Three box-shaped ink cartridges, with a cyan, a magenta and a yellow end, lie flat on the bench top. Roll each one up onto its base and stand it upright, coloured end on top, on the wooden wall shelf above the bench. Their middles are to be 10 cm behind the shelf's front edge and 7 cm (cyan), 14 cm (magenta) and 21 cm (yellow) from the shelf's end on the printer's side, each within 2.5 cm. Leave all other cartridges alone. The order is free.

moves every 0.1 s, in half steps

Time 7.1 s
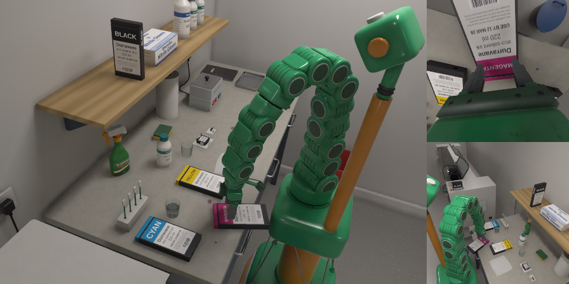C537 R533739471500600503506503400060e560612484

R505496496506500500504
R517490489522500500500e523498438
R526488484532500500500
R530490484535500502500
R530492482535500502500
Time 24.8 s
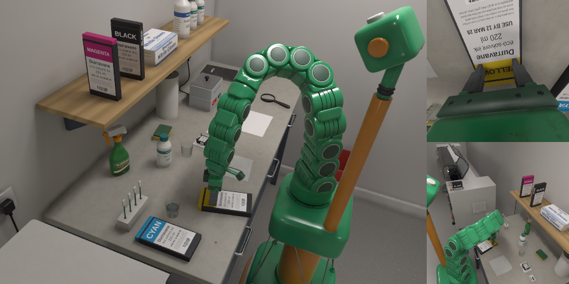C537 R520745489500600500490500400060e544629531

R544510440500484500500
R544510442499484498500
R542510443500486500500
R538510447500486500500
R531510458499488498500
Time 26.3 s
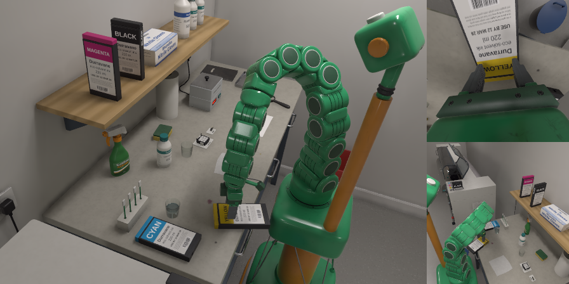C537 R533740471500600503506503400061e549622511

Re511480472
Re511484472
Re511484472
Re511486472
Re510488475
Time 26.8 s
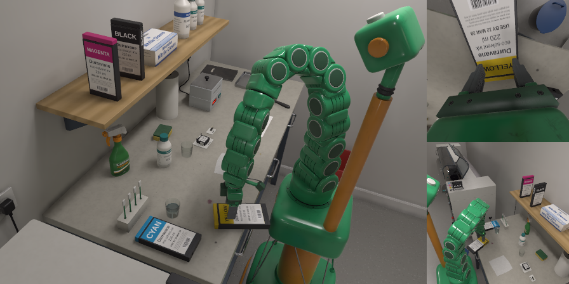C537 R533740471500600503506503400061e552617503

Re510490475
Re510490477
Re510492477
R501498497503500501504
R510494492515500501500e521490436
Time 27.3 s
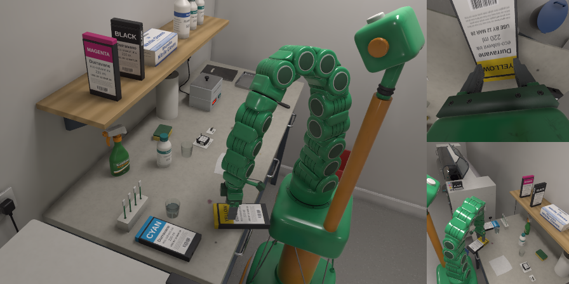C537 R534739471500600505506505400065e554614496

R522488485529500502500e532488398
R528488483535500502500e537494383
R530492484535500502500e535504384
R530494482535500502500e532512389
R530492482537500501500e532516393
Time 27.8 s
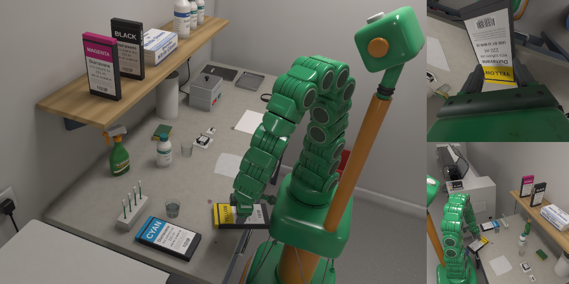C537 R541737467498593537506537407065e564614467

R528490478536500503500e531520396
R529490480536500503500e530526401
R530490482537500501500e529532403
R529490480535500502500
R527492481535500502500
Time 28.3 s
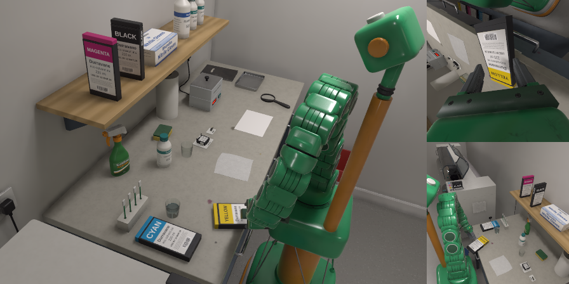C537 R549734461495576565504566425065e573621440

R528494485537500501500
R524496484537500501500
R523500483535500502500
R522504485535500502500
R519510488535500502500
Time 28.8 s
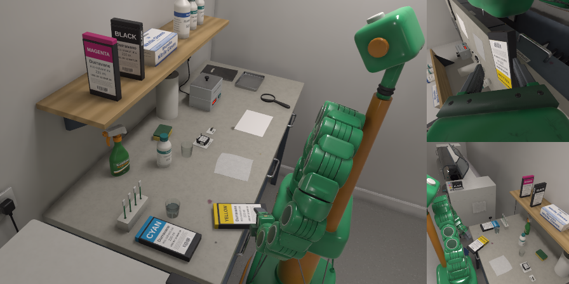C537 R556734457494549587503587451065e580636416

R515516490535500502500
R512526493535502502500
R510534498535502502500
R504542500533500502500
R501540502529500502500
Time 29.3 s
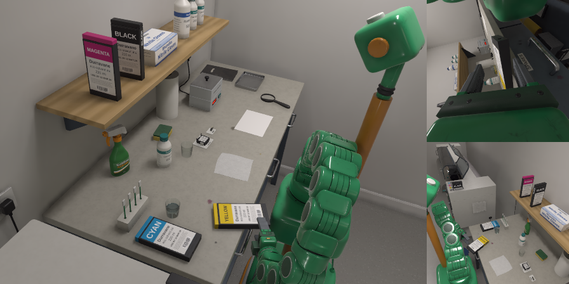C537 R558742455494519598501598481065e580663397

R501534502522500500500
R501520502513500499500
hold
R500500500500500500500
hold
R499500503
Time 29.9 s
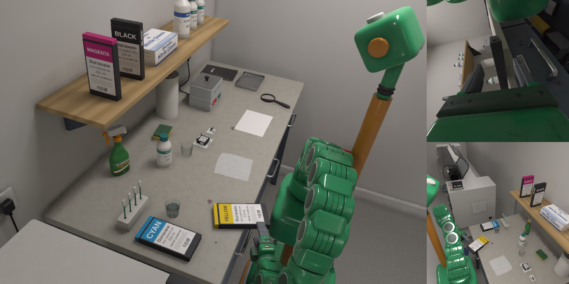C537 R558746456494510599501599490065e579674392

R499502515
R499504530
R498504539
R499506543
R499508541
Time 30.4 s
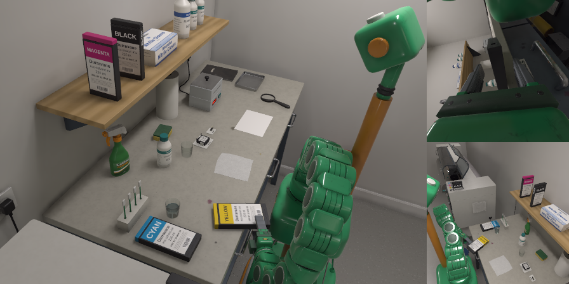C537 R558748465494510599501599490065e578675395

R499506541
R499504537
R497504527
R499502513
hold
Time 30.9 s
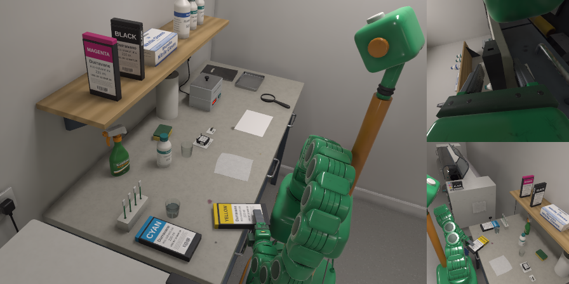C537 R557749472494510599501599490065e577677397

hold
R500498500500500500460
R500498500500500500460
R500500500500500500460
R500500500500500500460
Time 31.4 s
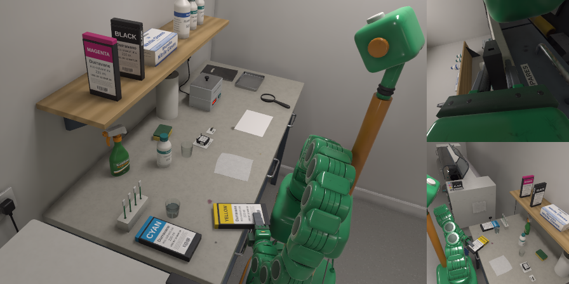C537 R557749472494510599501599490033e577677397

R500500500500500500467
hold
hold
hold
hold
Re485490506
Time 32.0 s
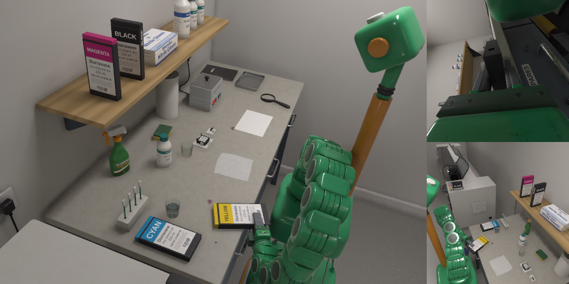C537 R557748472494509599501600491031e577677397

Re475486507
Re474488510
Re474488510
Re475490512
Re475490512
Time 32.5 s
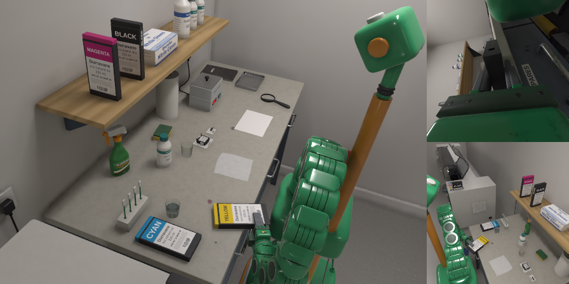C537 R557748472494509599501600491031e571676399

Re475490514
Re476490516
Re476490516
Re477488517
Re476490520
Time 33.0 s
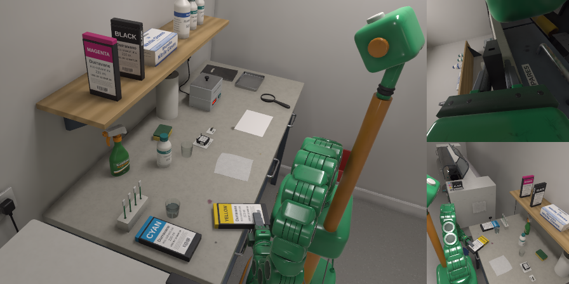C537 R557748472494508599501600492031e565676402

R500490500
R498462501e493450526
R492434501495498504500e501424536
R476414505497496508500
R461404511496494512500
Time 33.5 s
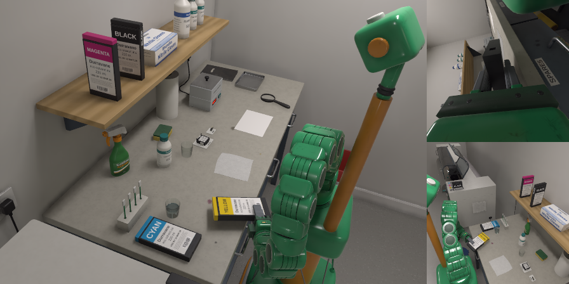C537 R555736473492513599499599487029e563660410

R450406515493492515500
R442412516492490518500e517408556
R440414517491488521500e520416557
R439414515491488521500e524418557
R437414515491488521500e526424556
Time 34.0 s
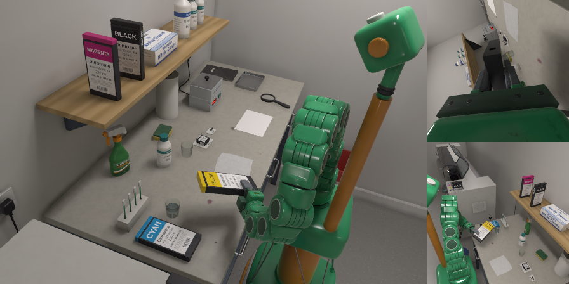C537 R540711477481521596485596476029e568633427

R437414515491488521500
R437412515489488521500
R437414514489488521500
R437414515489488521500e528442556
R437414515489488521500e527446558
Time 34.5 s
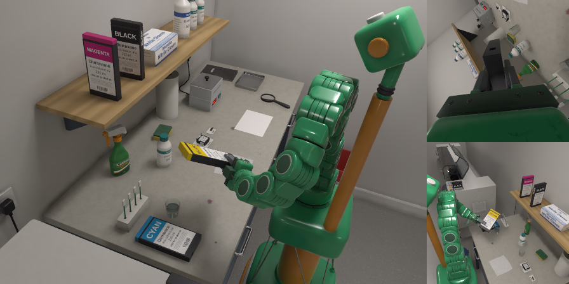C537 R522688482466527590471588463029e576614444

R436414516487486522500e529452553
R434414519488486524500e531456552
R434416519487486527500e526462552
R432416519485484527500e518462559
R431416522485484527500e517464562
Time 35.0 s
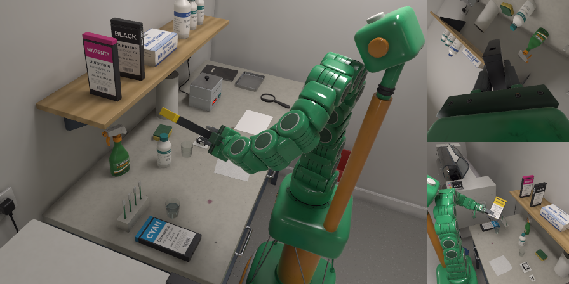C537 R505665487450530581459574447029e582601460

R431420522485484527500e512470560
R433424521484482530500e516476554
R436430524484482530500e514480553
R438438524484482530500e510484548
R440442523482484531500e507488547
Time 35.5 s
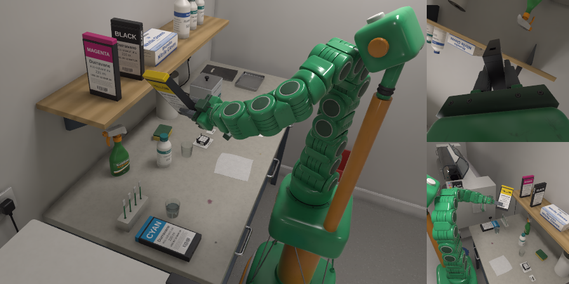C537 R487645494431526567452552430029e585594476

R445448523481484529500e508492542
R447454523483482528500e510496531
R450462526484482530500e505500530
R452466527482482531500e502504523
R454470524481482529500e504508509
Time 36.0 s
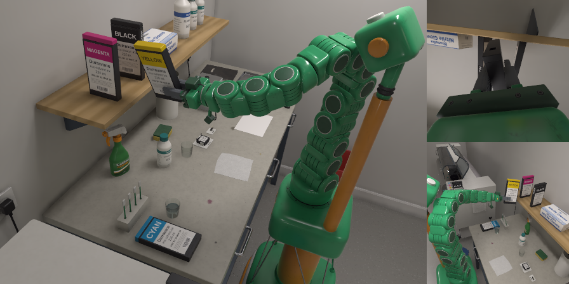C537 R473633501416516552453526416029e587593486

R456472525481482529500e500510500
R457474527483484528500e492512501
R462478523483486524500
R470482518486488520500
R480488510492490514500
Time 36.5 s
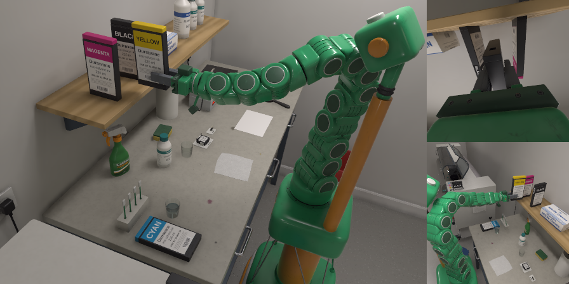C537 R462626508408502539461503408029e584595489

R491494504496496506500
hold
hold
hold
R478502509
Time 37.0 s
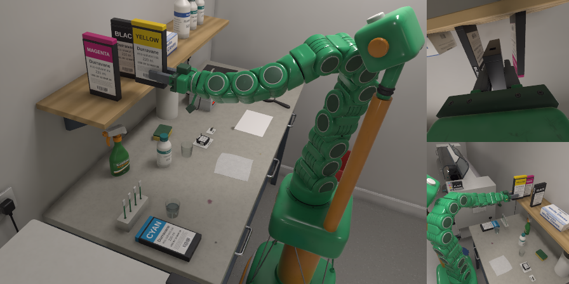C537 R460626508407500537463500407029e583595490

R453508518
R437510526
R428514530
R424516531e422516519
R426514530e426518520
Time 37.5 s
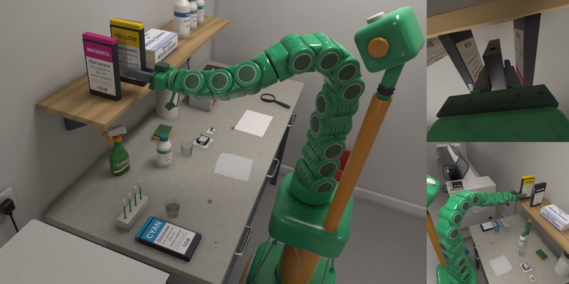C537 R444629515407501537463500407029e566597495

R433516528e432518519
R443518524e441520520
R458518518e455518517
R473522513e466516513
R487524505e479514508
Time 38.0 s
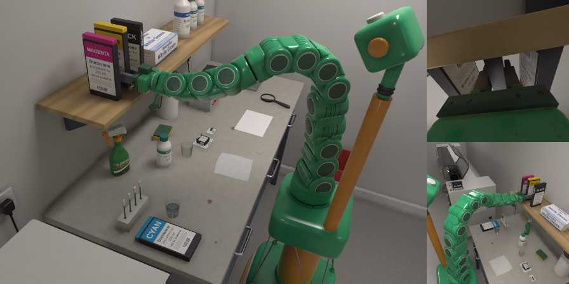C537 R430634520407501537463500407029e552602499

R496520501e489512504
R500512500e494506502
R500506500500498500527e498504501
Re500502500
R500504500
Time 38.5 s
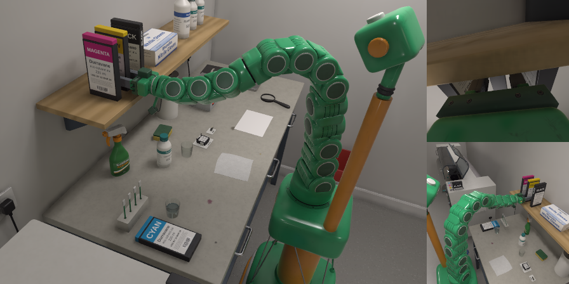C537 R429637521407500536464500407050e550604500

hold
hold
hold
hold
hold
R526496490
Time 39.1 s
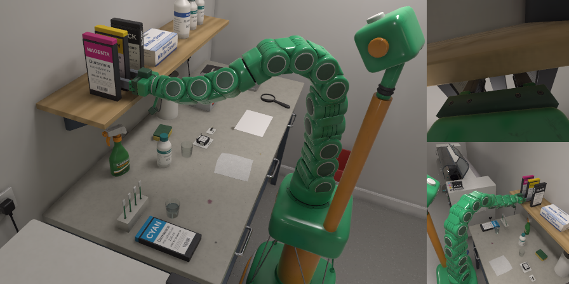C537 R430637520407500536464500407056e550603500

R555492477
R579492466499502498500
R588500456497502493504
R577512445494502483500
R559532437489500472500
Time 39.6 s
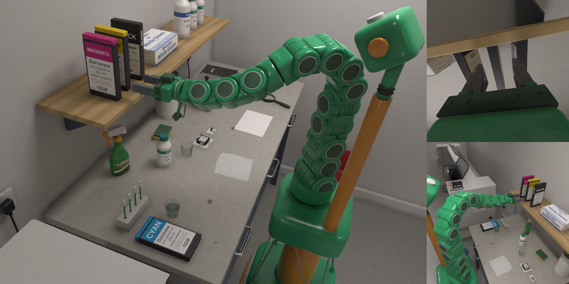C537 R450638508407509537463500407060e569598493

R544542432486500465500
R534542433486500465500
R527544432485498465500
R525546437484500463500
R525552441486500463500
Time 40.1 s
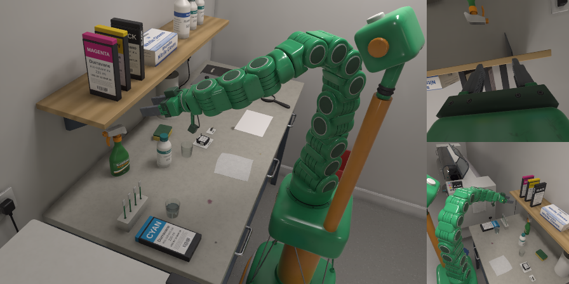C537 R459650491417544533463500407060e572593493

R524554439486500465500
R522556440486500465500e448508526
R521562443486500463500
R517566444486500465500
R515572445486500465500
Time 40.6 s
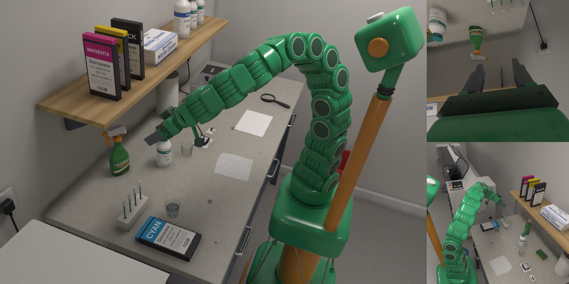C537 R465668475437574525464500407060e559596499

R514576447486500465500
R512580448486500465500e435540493
R511590451486500465500e432548490
R507594452485502467500e432554485
R507588461489502470500
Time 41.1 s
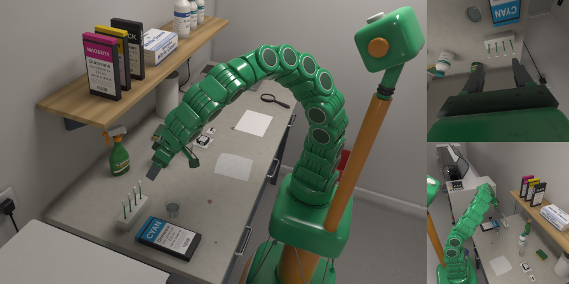C537 R468692461465593514463500407060e540607496

R505578468490500474500
R502582467488498475500
R503592464487500473500
R502592467490500474500
R501590470491500476500e454570475
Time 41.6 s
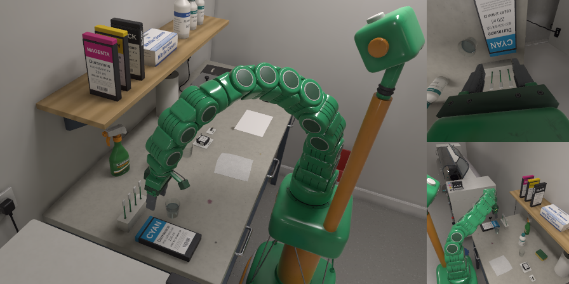C537 R469713453488599505463500407060e526623490

R503588473490500480500
R503584480492500486500
R502580489496500491500e471540479
R500568496e479532489
R500540500
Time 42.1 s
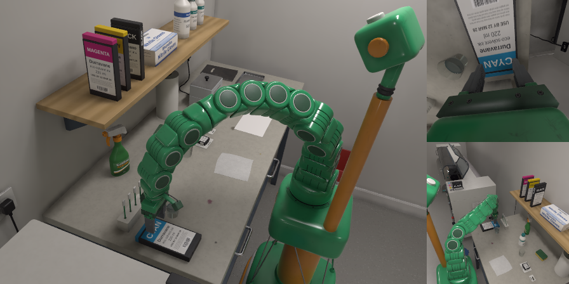C537 R469736448500600500463500407060e517637484

R502512499
hold
hold
hold
hold
R499518503
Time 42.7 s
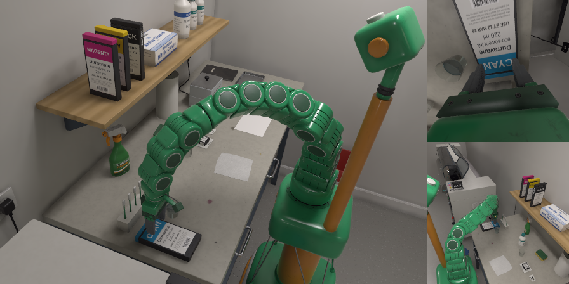C537 R470737448500600500463500407060e517638485

R499534503
R499532503
R498522501
R500516500
R504514500500498500500
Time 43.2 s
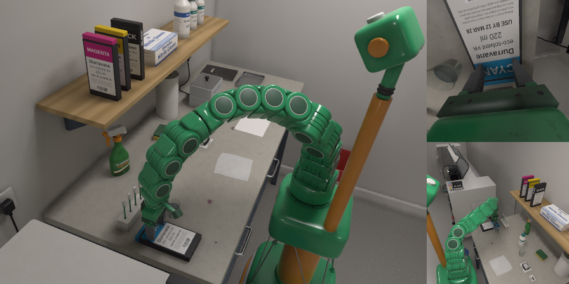C537 R469745448500600500463500407060e515642484

R519508495500494500500
R539510489500488500500
R557510482500482500500
R569510480500478500500
R576510480500476500500e524492508
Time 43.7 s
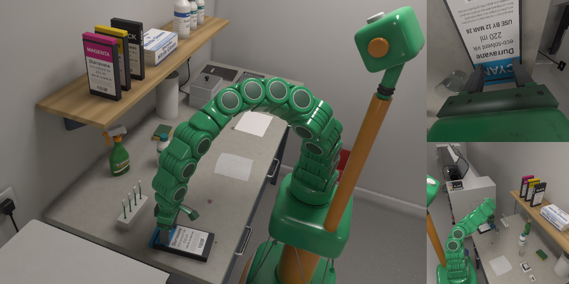C537 R482745444499600500477500403060e518639486

R578510485500476500500e524494512
R581510493501478497500e525492514
R579510506501480497500e524490519
R579510517501484497500e526490524
R575510527502486499500
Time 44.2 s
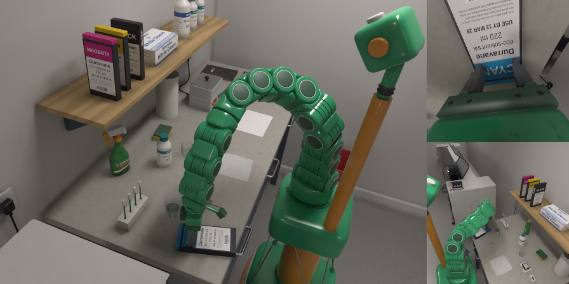C537 R503745445500600500495500400060e526635491

R573510534502488499500
R572510543501490497500
R567510547501492497500
R565510548501494497500e530492538
R564510548502494499500e531492537
